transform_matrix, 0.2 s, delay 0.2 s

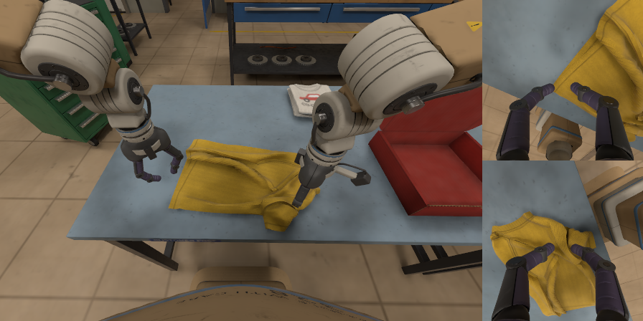R 313 -144 89, 1 0 -100, -85 52 -1, 26, tips 0 -21 146, 0 21 147. L 368 196 91, 2 -1 -100, 54 -84 2, 25, tips 0 21 146, 0 -21 146. Base. Head 0 52. Camera 104 0 484, 61 0 -79, 0 -100 0
right matrix: -0.523 -0.852 0.013 0.313 -0.852 0.523 -0.001 -0.144 -0.006 -0.011 -1.000 0.089; gripper: 0.026; thumb: 0.000 -0.021 0.146; index: 0.000 0.021 0.147
left matrix: 0.842 0.539 0.023 0.368 0.539 -0.842 -0.006 0.196 0.016 0.017 -1.000 0.091; gripper: 0.025; thumb: 0.000 0.021 0.146; index: 0.000 -0.021 0.146
base: 0.000 0.000 0.000
head: -0.001 0.907

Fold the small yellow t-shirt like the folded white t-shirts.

right matrix: -0.408 -0.912 0.035 0.341 -0.913 0.408 -0.008 -0.155 -0.007 -0.035 -0.999 0.092
left matrix: 0.697 0.716 0.038 0.389 0.717 -0.697 -0.009 0.202 0.020 0.033 -0.999 0.093
